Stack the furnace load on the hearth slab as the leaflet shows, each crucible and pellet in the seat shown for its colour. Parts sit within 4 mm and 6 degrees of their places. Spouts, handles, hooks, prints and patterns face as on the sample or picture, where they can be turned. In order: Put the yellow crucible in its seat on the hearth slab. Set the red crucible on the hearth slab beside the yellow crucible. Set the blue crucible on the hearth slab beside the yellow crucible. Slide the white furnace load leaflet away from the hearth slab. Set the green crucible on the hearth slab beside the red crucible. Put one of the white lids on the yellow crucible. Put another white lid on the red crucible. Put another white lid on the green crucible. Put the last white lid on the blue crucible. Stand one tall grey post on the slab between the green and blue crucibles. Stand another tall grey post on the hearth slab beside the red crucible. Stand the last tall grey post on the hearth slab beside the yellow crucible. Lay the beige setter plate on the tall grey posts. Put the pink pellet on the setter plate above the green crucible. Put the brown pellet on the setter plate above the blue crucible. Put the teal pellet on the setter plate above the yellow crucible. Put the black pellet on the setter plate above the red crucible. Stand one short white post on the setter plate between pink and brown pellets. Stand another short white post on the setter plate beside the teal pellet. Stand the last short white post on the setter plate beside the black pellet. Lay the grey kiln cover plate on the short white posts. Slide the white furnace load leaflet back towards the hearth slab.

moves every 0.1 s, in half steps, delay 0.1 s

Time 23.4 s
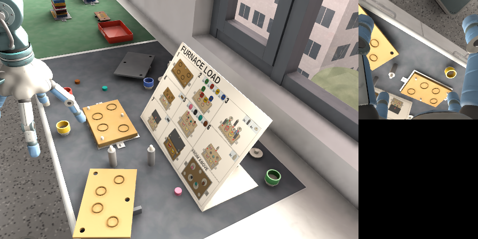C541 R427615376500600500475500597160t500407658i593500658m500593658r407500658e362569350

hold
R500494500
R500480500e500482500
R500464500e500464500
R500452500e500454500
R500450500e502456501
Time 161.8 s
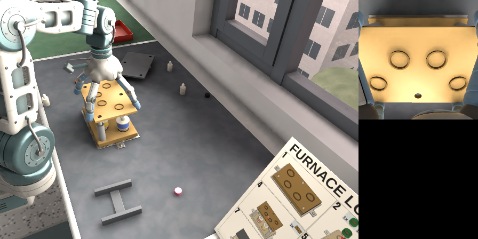C541 R452642437499600500529500596160t500396650i604500650m500604650r396500651e425554374

R500508500i483498507m501486506r520498508
R500508500i483498507m501486506r520498508
R498510499i483498507m501486506r520498508
R498510499i483498507m501486506r520498508
R500510500i483498507m501486506r520498508
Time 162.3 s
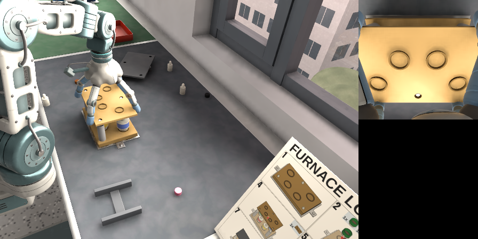C541 R452645436499600500529500596160t500396650i604500650m500604650r396500651e425554375

R500508500i483498507m501486506r520498508
R500506500i483498507m501486506r520498508
Ri483498507m501486506r520498508
Ri483498507m501486506r520498508
Ri483498507m501486506r520498508
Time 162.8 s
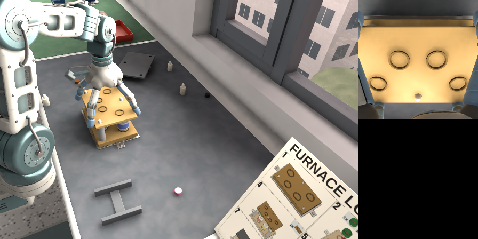C541 R452647437499600500529500596160t500396650i604500650m500604650r395500651e426554375

Ri483498507m501486506r520498508
R500502500t500506503i491499504m500492504r511499505
Rt500501500i499500500m500499500r501500500
Rt500498499i502500499m500502499r498500499
Rt500496497i504500497m500504497r497500497
Rt500493496i506500496m500506496r492500495
Rt500492495i507500495m500507495r492500494
Rt500495497m500505497r494500496
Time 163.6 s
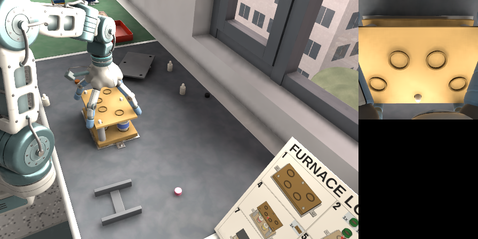C541 R452648437500600500529500596160t500391647i609500647m500609647r391500647e426554375

Ri503500498r498500498
R500492500
R500476500
R500458500
R500444500
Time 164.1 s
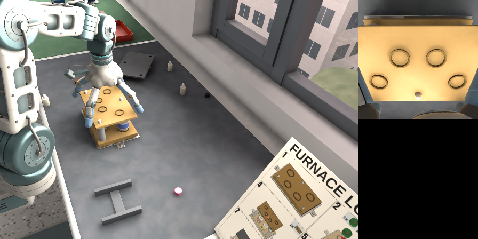C541 R452644437499600500529500596160t500386644i614500644m500614644r386500644e425554374

R500448500
R500472500
hold
hold
hold
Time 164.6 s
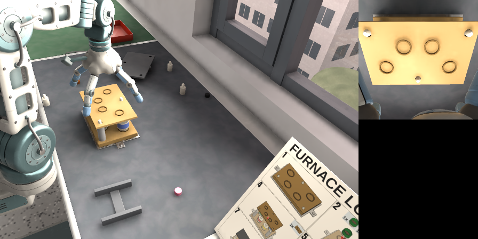C541 R452636437499600500529500596160t500386644i614500644m500614644r386500644e424554372

hold
R510494487t500510507i489500508m500490507r511500508
R522490474t500512508i488500509m500489508r513500509
R535488459500502500500t500511508i489500508m500490507
R545490449t500512508i487500508m500487508r512500508
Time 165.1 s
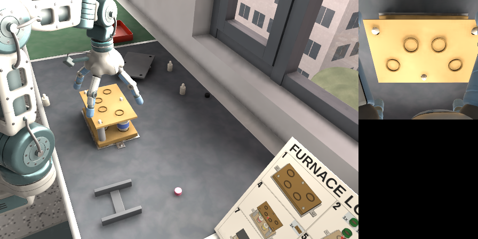C541 R455635433499600500529500596160t500396651i605500651m500606650r396500651e424553371

R551494441t500512506i486500506m500487507r511500506
R558496436498502499500t500514503i486500504m500487505r512500504
R561496431t500514501i489500502m500488502r513500502
R561498431500502500500t500511499i488500500m500487500r513500500
R561500428500504500500t500511500i489500500m500489500r512500500e508506476
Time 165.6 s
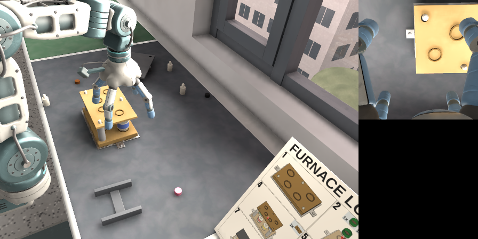C541 R470633416499600500530500595153t500416658i587500658m500588658r413500658e423553364

R562500429t500512500i489500500m500489500r511500500
R562500429500504497500t500513500i489500500m500488500r512500500
R563500432t500512500i489500500m500489500r512500500
R561502431t500512500i489500500m500489500r511500500
R561504428500504500500t500512500i489500500m500489500r511500500
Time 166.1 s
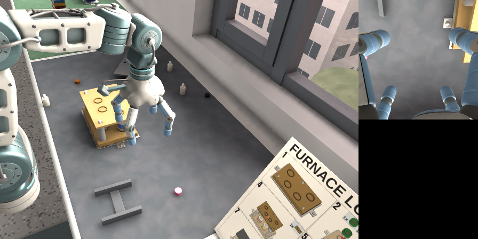C541 R488633395500600500533500594114t500436658i568500658m500569658r432500658e427555359

R561506431t500512500i489500500m500489500r512500500
R561510431t500512500i489500500m500489500r512500500
R560520432498502499500t500512500i489500500m500488500r512500500
R558530436498504499500t500512500i488500500m500488500r512500500
R550540445t500512500i488500500m500488500r512500500
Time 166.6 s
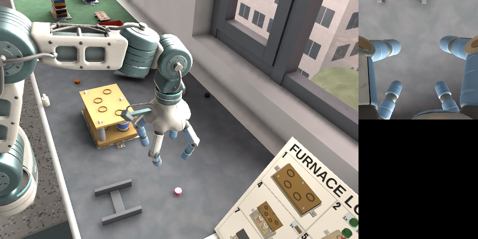C541 R502637379499600500535500594082t500453658i554500658m500554658r447500658e435557357

R539546454t500512500i488500500m500488500r512500500
R529548467500502497500t500512500i487500500m500487500r513500500
R519548477t500505500i487500500m500487500r513500500
R510542487t500505500i487500500m500487500r513500500
R505532494t500503499i496500499m500497499r503500499
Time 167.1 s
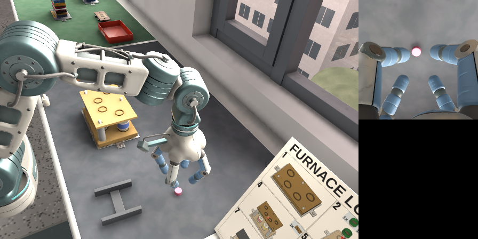C541 R511649369499600500537500593048t500469658i536500658m500536658r466500658e444561355

R501518498t500509498i492500497m500493497r507500497
Rt500502500i496500499m500496499r504500499
Rt500504498i490500497m500490497r510500497
Rt500497501i499500501m500499501r501500501
R500502500t500501500i499500500m500499500r501500500
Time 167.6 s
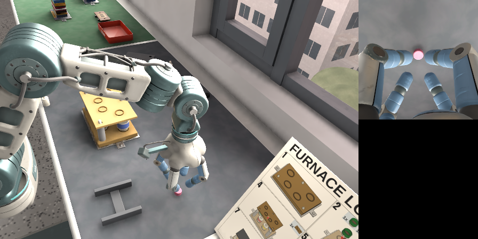C541 R511652368500600500537500593031t500475656i525500656m500526655r476500655e445562355

R500516500t500497502i503500502m500502502r496500502
R500530500
R499540502r498500501e512514497
R499542502
R500534500
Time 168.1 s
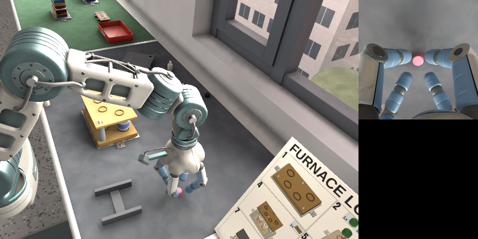C541 R511659369500600500537500593036t500473658i527500657m500528657r473500657e447564355

R500524500
R500514500
R498504499
hold
hold
Rt500512500i488500500m500488500r511500500
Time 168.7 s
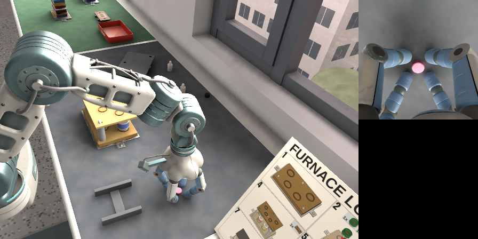C541 R511663368500600500537500593036t500473658i527500657m500528657r473500657e448565355

hold
Rt500506500i494500500m500494500r506500500
Rt500505497i493500497m500493497r507500497
Rt500509495i487500493m500487493r512500494
Rt500513494i482500490m500481490r518500491
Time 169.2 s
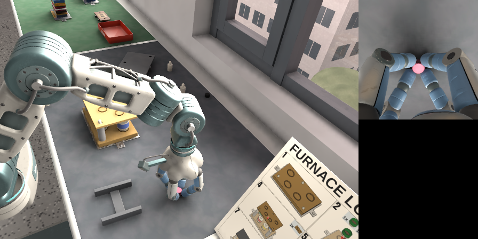C541 R511663368500600500537500593017t500483657i518500657m500518657r482500657e448566355

R500488500t500511495
R500466500m500483491
R497438508
R488412516500498500500
R475404537500496500500
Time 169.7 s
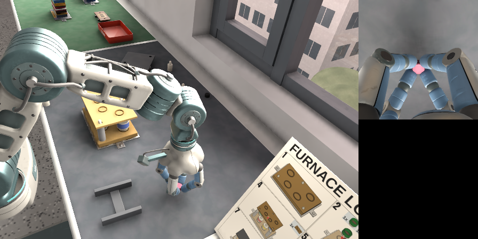C541 R511654369500600500537500593014t500484657i517500656m500517657r483500656e444562355

R458412556499496502500
R445430574499494502500
R436452587500494503500
R430470595502494501500
R427484598500494500500
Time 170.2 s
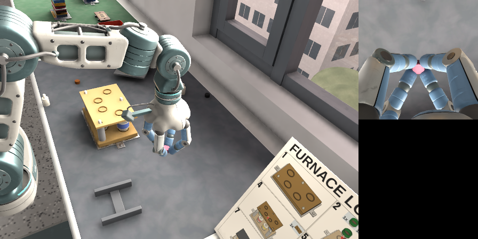C541 R498635387500600500532500595014t500484657i517500656m500517657r483500656e431556359

R427492598499494502500
R427498598500494503500
R427500598502492501500
R427500598502492501500
R427500598500494503500
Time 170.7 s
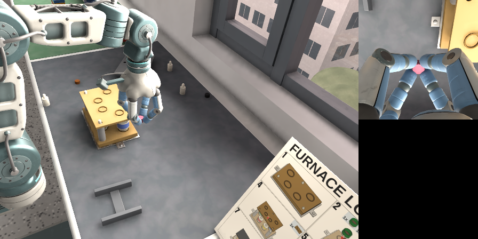C541 R478634413501600500527500596014t500484657i517500656m500517657r483500656e426554366

R429500599500494503500e504506535
R427502598500494500500
R427502595500494500500
R432502592
R441504583502496501500
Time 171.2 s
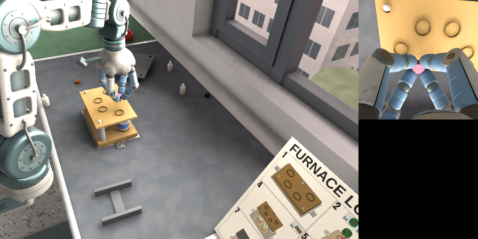C541 R459634439500600499522501598014t500484657i517500656m500517657r483500656e427555378

R452506564
R465510547
R480508527
hold
R499500502
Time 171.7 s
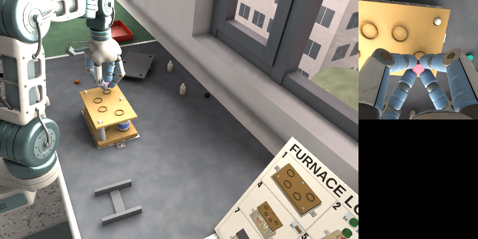C541 R449636452500600500520500598014t500484657i517500656m500517657r483500656e427556385

hold
hold
R501510498
R501520498
R500522500
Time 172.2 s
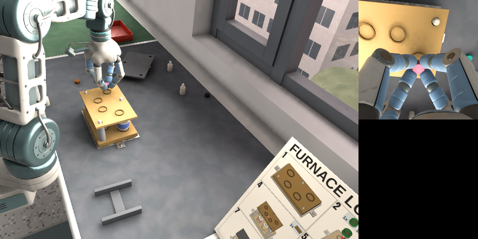C541 R449637452500600500520500598014t500484657i517500656m500517657r483500656e427556386

R500518500
R501514498
R501510498
hold
hold
